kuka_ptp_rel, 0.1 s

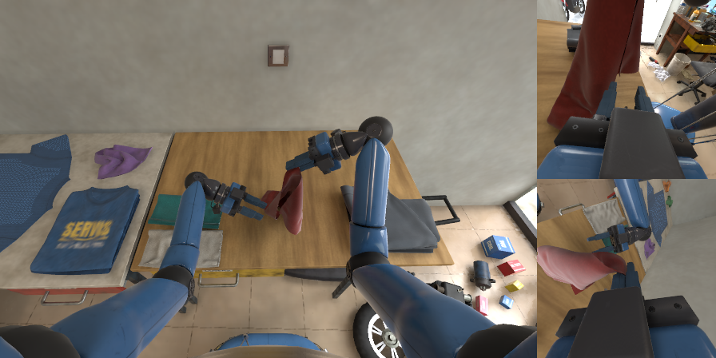R joints 4 27 105 65 -114 -134, 542 -64 1151, 2 83 -56, 19 55 82, 5. L joints 1 22 70 68 -105 -95, 516 26 960, -23 -90 -37, -97 25 0, 35. Torso joints 730. Base. Head 0 52. Camera 106 0 1650, 62 0 -78, 0 -100 0

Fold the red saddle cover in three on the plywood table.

R: GRIP(0.0)
L: PTP_REL {A1 -1.05, A2 0.44, A3 -0.83, A4 -0.13, A5 0.49, A6 -0.61}
